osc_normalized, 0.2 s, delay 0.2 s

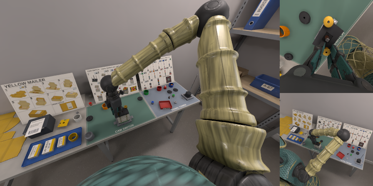R 526 -24 137, -1 1 -100, -94 -34 1, 20. Base. Camera 128 -30 637, 70 -27 -66, -36 -93 0

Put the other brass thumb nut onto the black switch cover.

[0.000, 0.000, 0.000, -0.001, -0.001, -0.029, 0.39, 0.000, 0.000, 0.000]
